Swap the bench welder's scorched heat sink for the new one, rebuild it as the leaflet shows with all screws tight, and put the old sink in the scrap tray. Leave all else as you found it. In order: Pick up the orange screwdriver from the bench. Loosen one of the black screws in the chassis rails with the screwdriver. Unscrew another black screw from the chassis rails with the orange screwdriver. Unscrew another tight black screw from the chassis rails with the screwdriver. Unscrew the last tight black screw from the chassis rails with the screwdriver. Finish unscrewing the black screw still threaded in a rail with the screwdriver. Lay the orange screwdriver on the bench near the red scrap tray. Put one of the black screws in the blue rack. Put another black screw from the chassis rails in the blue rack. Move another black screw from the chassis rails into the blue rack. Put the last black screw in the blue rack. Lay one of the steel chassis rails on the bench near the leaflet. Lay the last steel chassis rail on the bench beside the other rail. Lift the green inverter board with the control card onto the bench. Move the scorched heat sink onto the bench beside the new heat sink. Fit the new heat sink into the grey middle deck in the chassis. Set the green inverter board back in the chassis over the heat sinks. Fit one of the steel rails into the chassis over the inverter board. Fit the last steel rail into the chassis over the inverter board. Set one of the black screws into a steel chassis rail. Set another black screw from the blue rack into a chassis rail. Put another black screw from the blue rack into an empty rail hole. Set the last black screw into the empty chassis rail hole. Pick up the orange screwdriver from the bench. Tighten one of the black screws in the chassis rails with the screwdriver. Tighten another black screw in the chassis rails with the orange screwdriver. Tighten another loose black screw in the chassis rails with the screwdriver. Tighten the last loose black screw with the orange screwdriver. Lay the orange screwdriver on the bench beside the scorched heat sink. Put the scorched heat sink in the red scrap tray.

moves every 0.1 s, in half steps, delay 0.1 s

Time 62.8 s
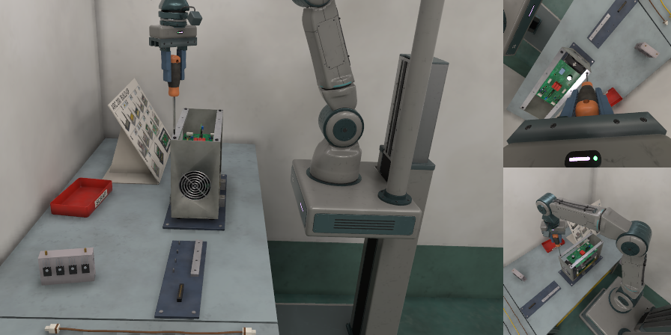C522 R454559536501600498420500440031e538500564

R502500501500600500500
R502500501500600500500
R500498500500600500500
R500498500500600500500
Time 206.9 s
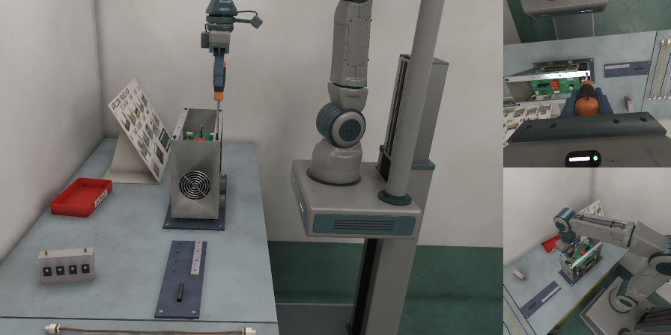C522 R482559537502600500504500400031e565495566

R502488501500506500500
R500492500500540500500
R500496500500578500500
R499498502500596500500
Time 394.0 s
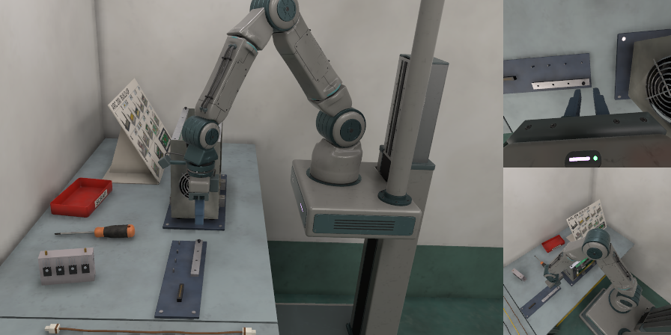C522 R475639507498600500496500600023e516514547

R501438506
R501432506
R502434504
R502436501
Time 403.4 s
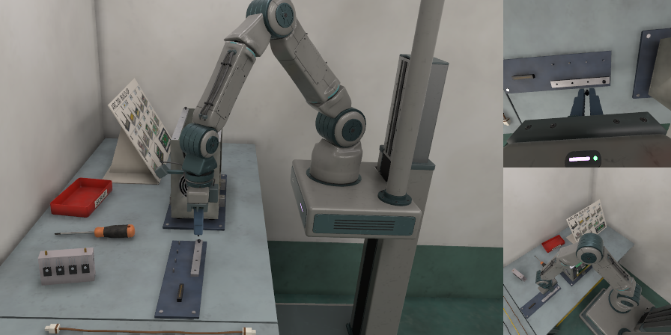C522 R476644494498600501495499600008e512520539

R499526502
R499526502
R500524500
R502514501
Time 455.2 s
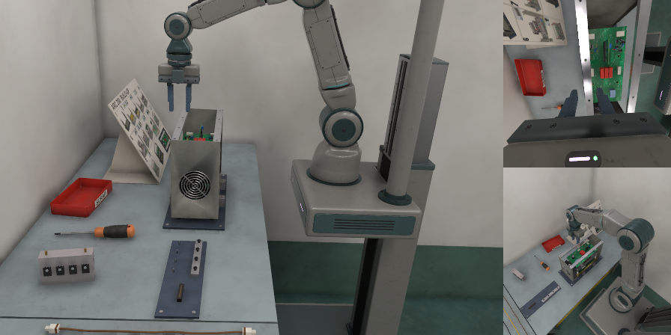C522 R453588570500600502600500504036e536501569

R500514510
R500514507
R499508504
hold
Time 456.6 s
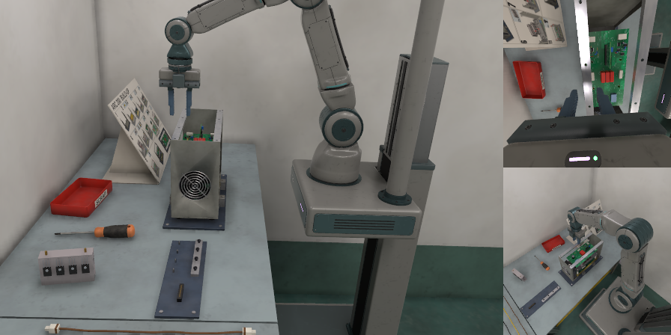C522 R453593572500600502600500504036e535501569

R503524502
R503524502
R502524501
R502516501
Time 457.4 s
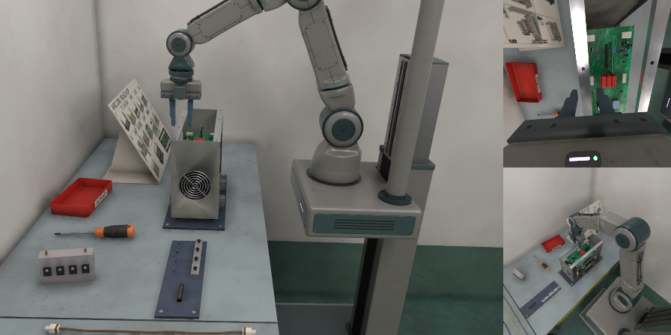C522 R454599572500600502600500504032e533502569

R500500500500500500495
hold
R500498500500500500495
hold
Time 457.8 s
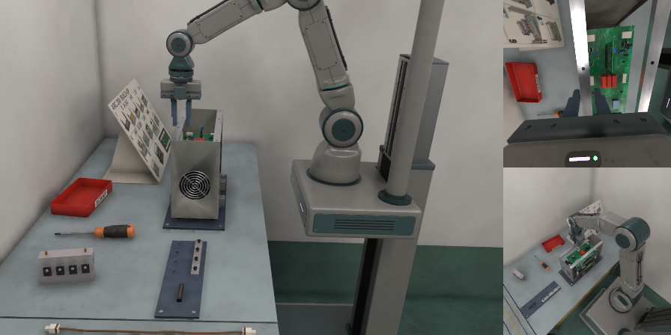C522 R454599572500600502600500504022e533502569

R500500500500500500495
hold
R503500500500500500495
hold
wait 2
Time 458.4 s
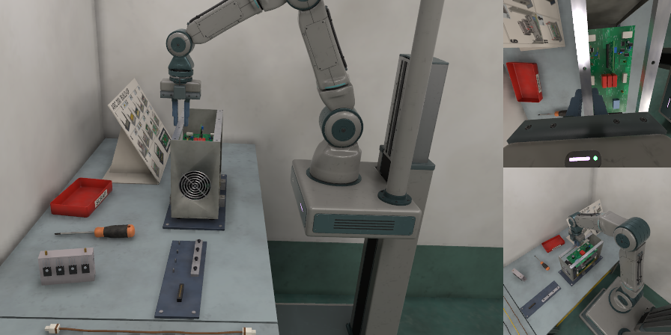C522 R454599572500600502600500504018e533502569

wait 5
R502498501
R502496501
R500494500
R501494498
hold
hold
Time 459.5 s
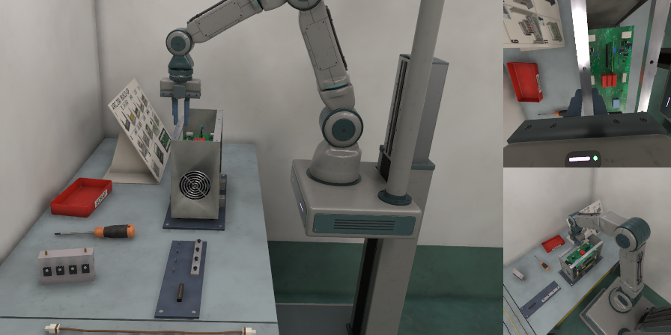C522 R454598572500600502600500504018e533502569

hold
R500494500
R500490500
R500486500
R500486500
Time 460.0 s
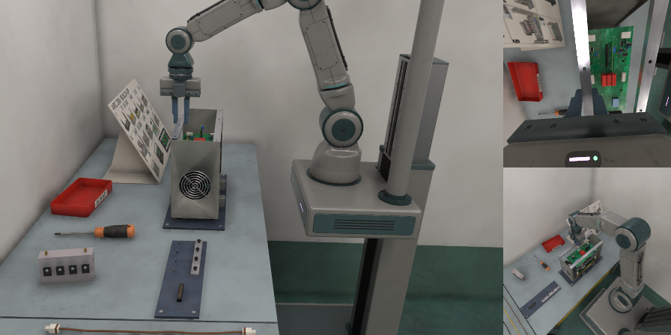C522 R454597572500600502600500504018e534502569

R500486500
R500488500
R500488500
R500488500
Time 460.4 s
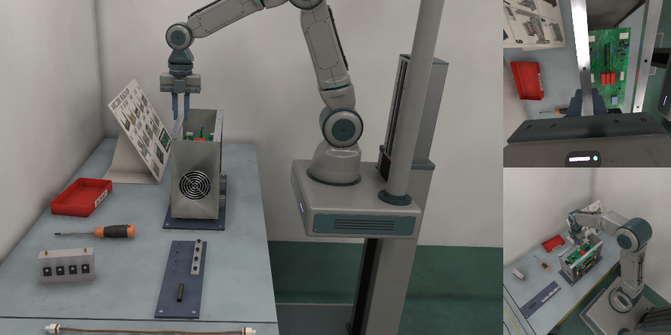C522 R454594572500600502600500504018e535501569

R500492500
hold
hold
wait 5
R500490510
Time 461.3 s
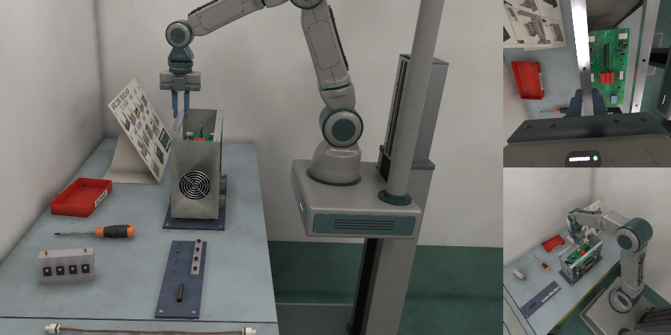C522 R454593572500600502600500504018e535501569

R499480522
R500478527
R500484530
R501492546
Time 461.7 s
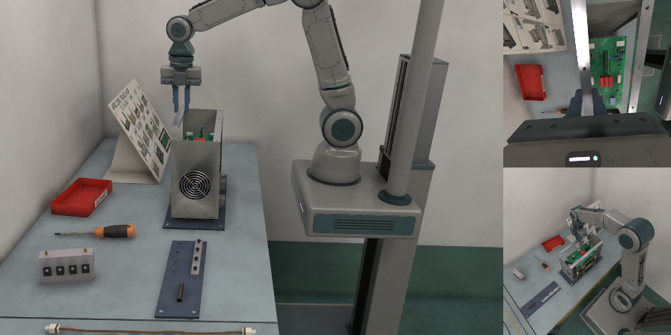C522 R453589578500600502600500504018e536501570

R503498567
R503500577
R502500576
R504500572
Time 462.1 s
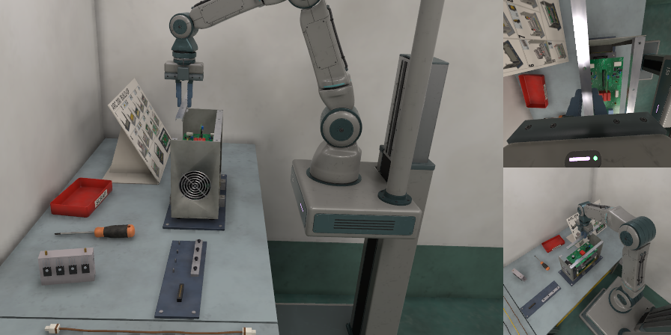C522 R454589594500600502600500504018e535501574

R504500575
R503500577e490508530
R499502576
R498502578
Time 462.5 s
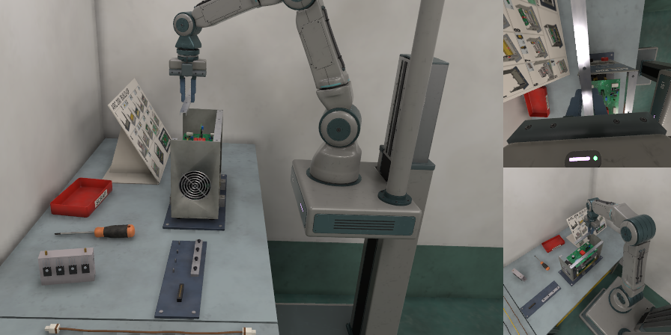C522 R455590609500600502600500504018e532503580

R499500576
R501502577
R501504577
R499504576
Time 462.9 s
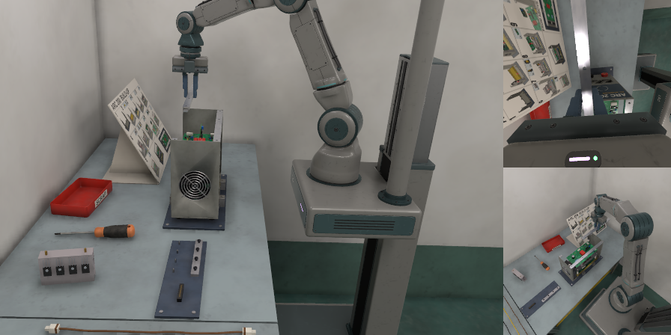C522 R454590628500600502600500504018e528506586

R498502578
R499500576
R500498574
R498498573
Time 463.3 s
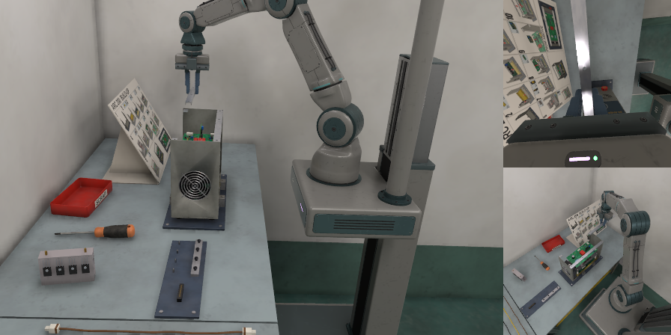C522 R454590645500600502600500504018e524511593

R497502575
R499504576
R501506573
R500524557
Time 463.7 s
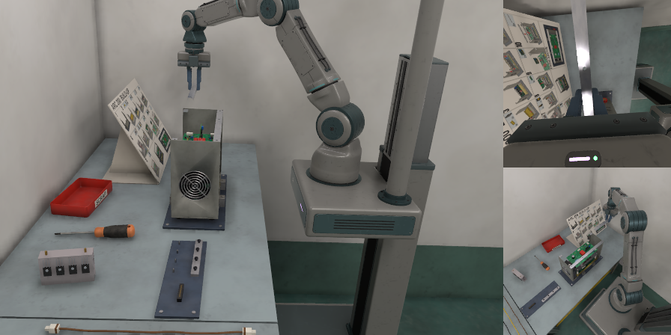C522 R454591659500600502600500504018e519517602

R499548542
R499558532
R503556530
R506558519
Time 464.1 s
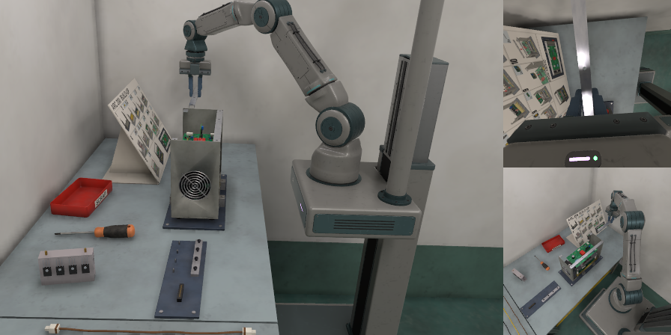C522 R454603667500600502600500504018e516522608

R504564505
R500566500
R499570502
R500572503
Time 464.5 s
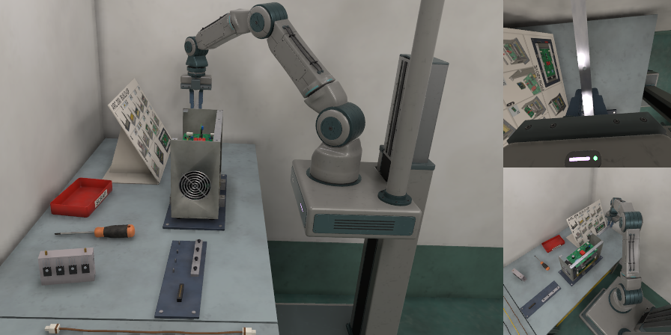C522 R454618668500600502600500504018e513527611

R502572501
R503568500
R504566501
R502566501
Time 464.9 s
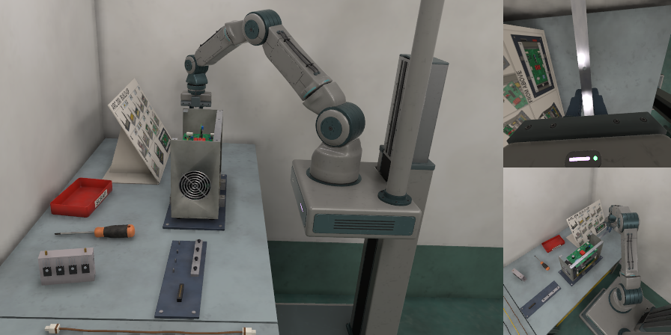C522 R455635668500600502600500504018e509532614

R498568499
R498568496e487532521
R500564497
R503548500
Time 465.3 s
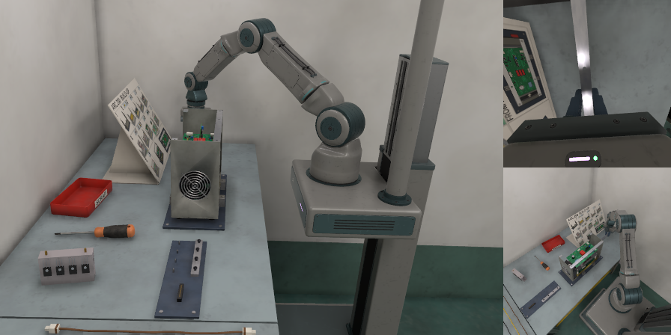C522 R454648668500600502600500504018e506539618

R501532498
R501522498
R501522498
R501522498
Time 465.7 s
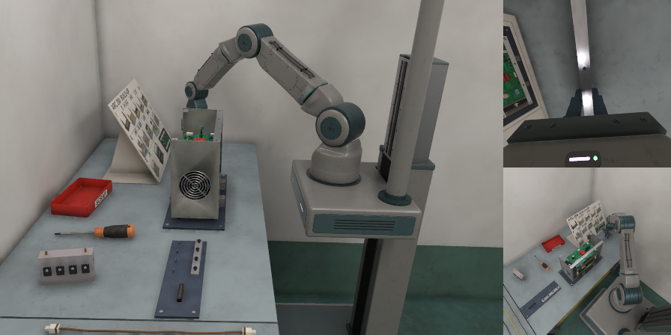C522 R455654668500600502600500504018e505542619

R501520498
R500512500
hold
hold
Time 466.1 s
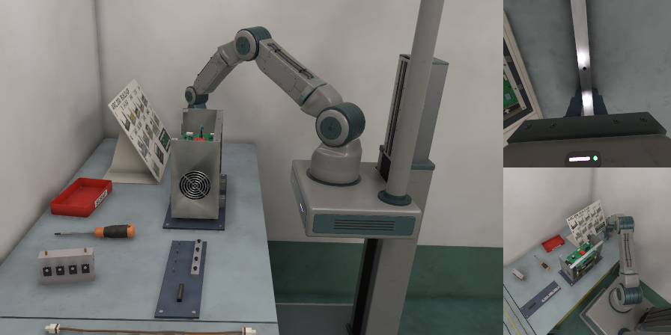C522 R455657668500600502600500504018e504544620

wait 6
R498502499
hold
R500502500
R500502500
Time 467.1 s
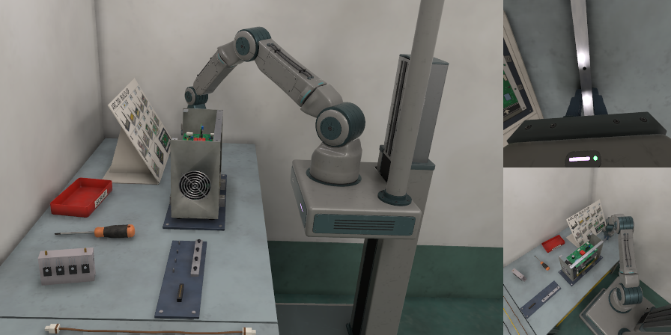C522 R455658668500600502600500504018e504544620

R500504500
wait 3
R500500500
R502502501
hold
hold
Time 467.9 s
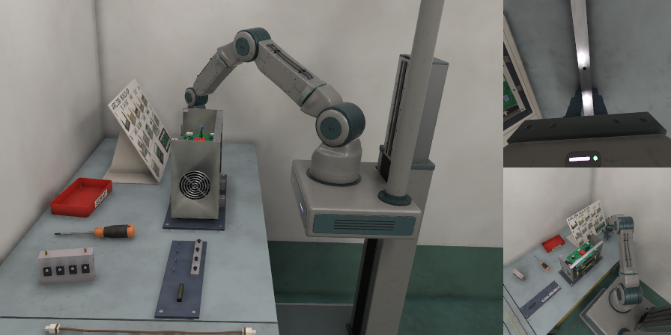C522 R455659668500600502600500504018e503545620

R502504501500500500518
hold
hold
R500500500
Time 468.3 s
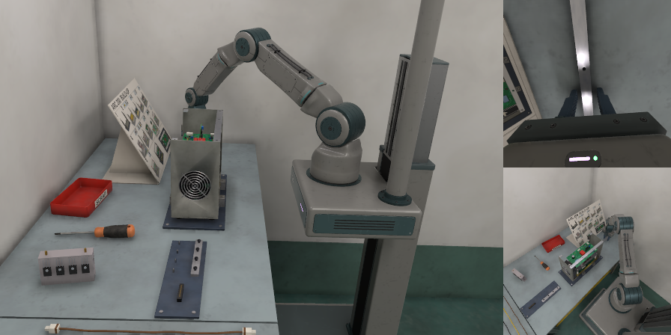C522 R455659668500600502600500504036e503545620

R500496500500500500495
R500488500
R500478500
R502474501500500500495
R503476500500500500505
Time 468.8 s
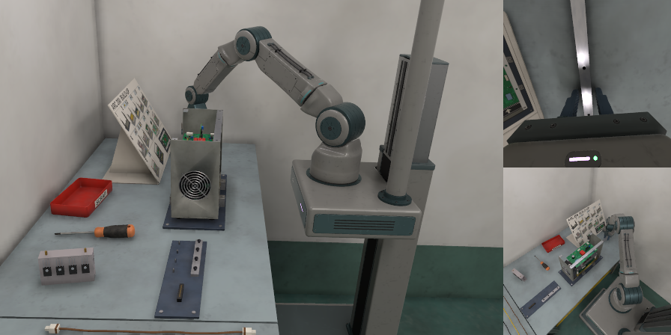C522 R455656668500600502600500504026e505543619

R502476501
R502480501
R502490501
hold
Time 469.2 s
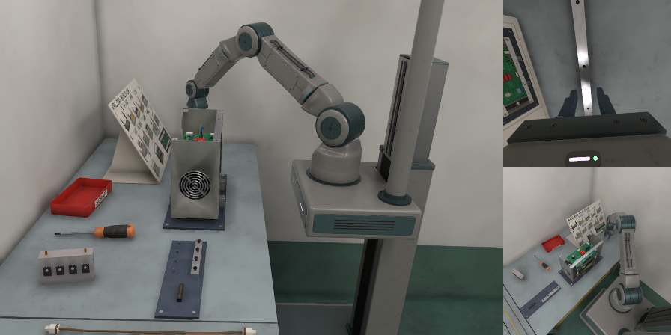C522 R455651668500600502600500504036e506540618

hold
hold
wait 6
R502474494
R505448486
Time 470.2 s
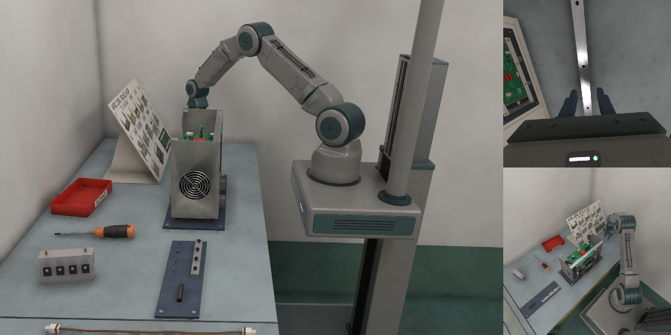C522 R455647667500600502600500504036e506539618

R506436482
R506440482
R505442484
R507440480
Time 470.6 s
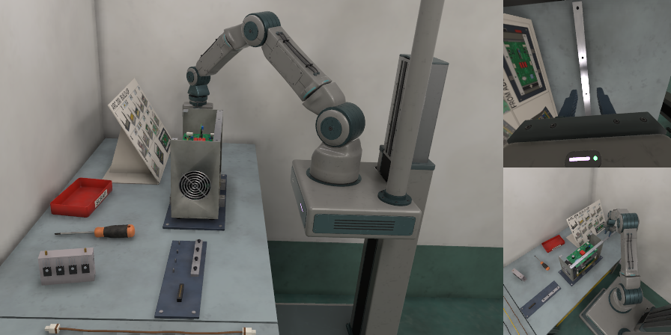C522 R457636664500600502600500504036e510530613

R510438473
R513436465
R514432461
R515430459
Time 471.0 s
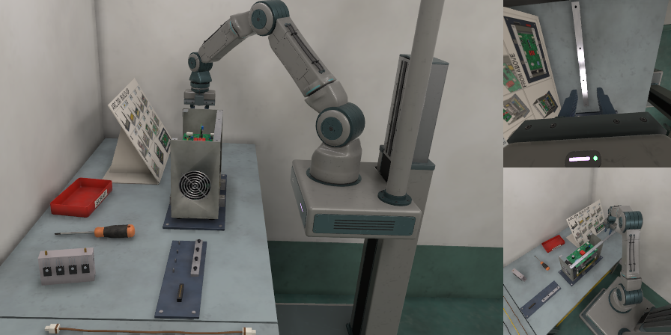C522 R459622657499600502600500504036e516520605

R518432459
R521432458
R520432460
R515434459
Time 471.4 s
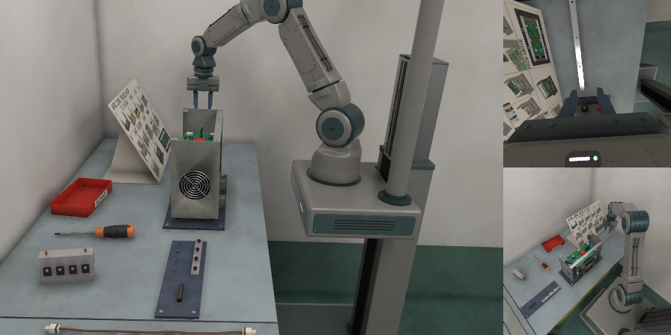C522 R464605647499600502600501504036e524511596

R515432459
R516432457
R517448446
R516470435
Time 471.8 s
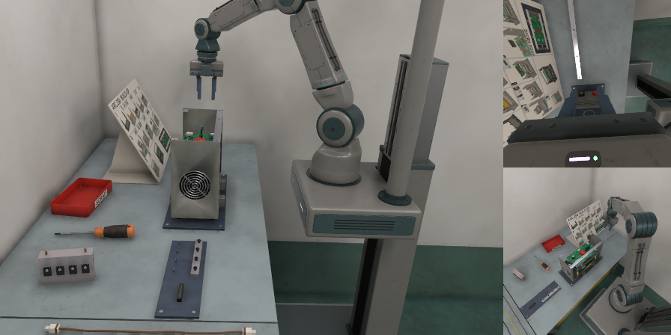C522 R467593638499600502600500504036e533505588

R516478430
R518476431
R518476431
R515480429
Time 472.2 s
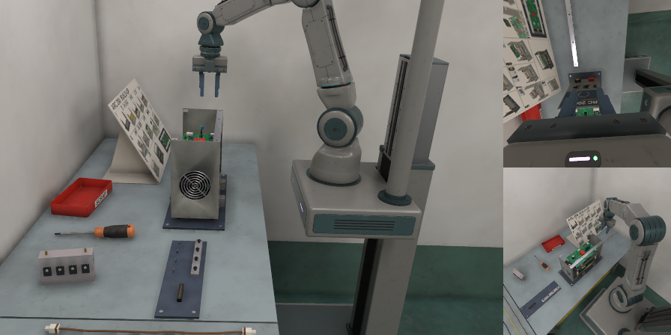C522 R471588621500600502600500504036e542500580

R514488426
R516496427
R518500429
R520502428
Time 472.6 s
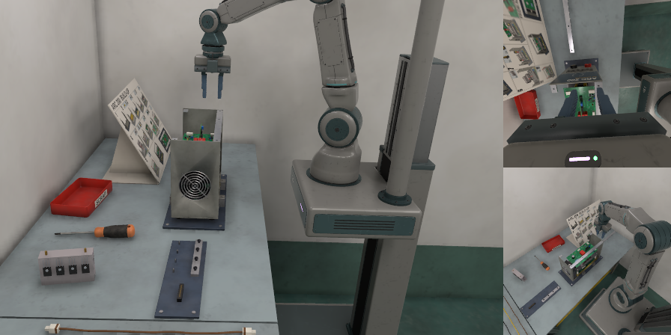C522 R474587605500600503600500504036e550497575

R522502427
R520502425
R517500426
R516498425
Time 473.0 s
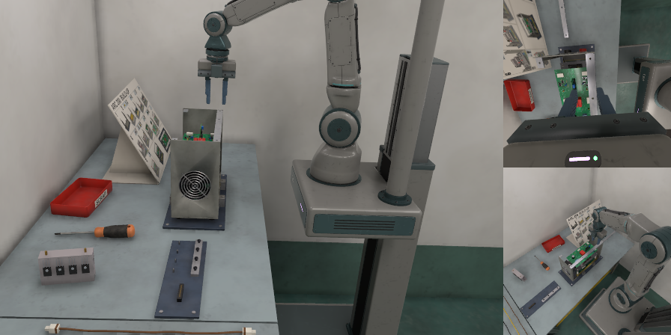C522 R478587591500600502600500504036e558496571

R517498423
R514504426
R507510450
R502516477
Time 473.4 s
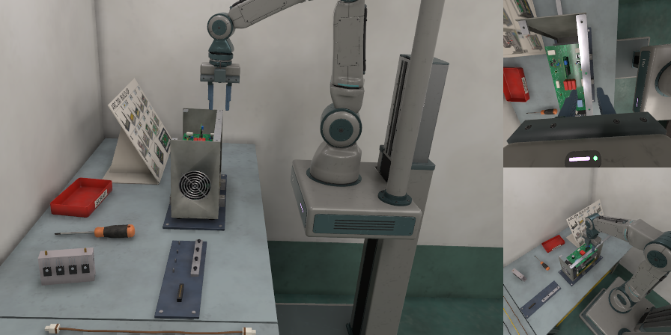C522 R481588576500600503600500504036e562495568

R500516490
R500516493
R499516492
R499514492
